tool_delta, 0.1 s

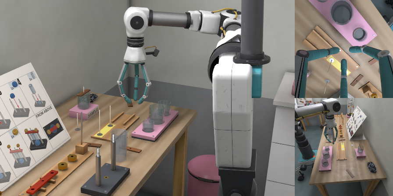R -28 633 1623, 1 100 -1, -10 -1 -100, 27, tips 0 -18 200, 18 11 200, -17 10 200. Base. Camera 755, 1 36 93, 100 -3 0

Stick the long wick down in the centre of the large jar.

R444537493500499500491t500505500i495497500m505497500 B500500500
